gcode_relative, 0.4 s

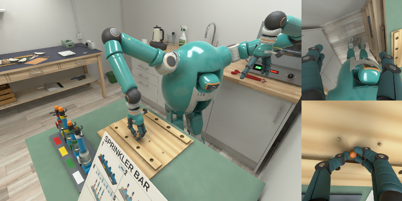R 229 -479 25, 5 3 -100, 84 54 6, 8, tips 0 -13 144, 12 12 146, -12 12 146. L 325 97 330, 0 0 -100, 0 -100 0, 126, tips 0 75 145, 12 -74 147, -12 -74 147. Base. Camera 828 -642 635, -79 31 -53, 36 93 2

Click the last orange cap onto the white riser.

T1 G91 G1 X13.3 Y-26.2 Z43.2 A0.0 B0.0 C-1.8 S0.0
T1 M100 (middle) 0.0 -1.3 0.8
